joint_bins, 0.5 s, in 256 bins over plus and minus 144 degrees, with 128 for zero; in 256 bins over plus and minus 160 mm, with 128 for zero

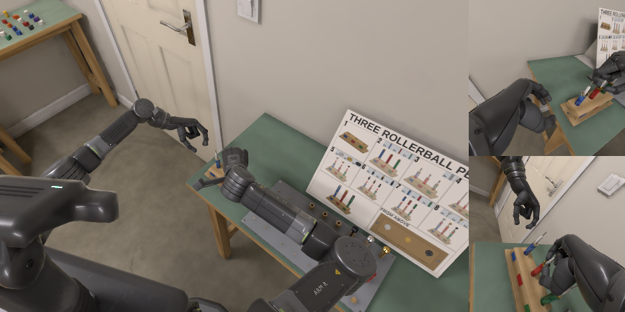R joints 64 36 -72 112 22 -62 56, 542 -50 77, 31 10 -94, 87 37 33, 5, tips 17 31 107, 19 59 108, 7 44 67, -10 42 59, -22 40 54. L joints 67 25 -54 52 104 -64 -11, 614 89 59, -37 -56 -74, -84 54 1, 30, tips 15 -25 124, 23 -69 125, 6 -69 125, -10 -40 66, -21 -39 60. Torso joints 243. Base. Camera 17 -259 868, 57 21 -79, 29 -96 -5

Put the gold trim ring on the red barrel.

135 124 127 120 145 121 121 5 128 128 128 128 128 128 128 128 129 128 128 129 128 128 128 128 128 128 128 128 128 128 80 128 128 128 128 128 128 128 128 128 128 128 128 128 128 128 129 128 128 128
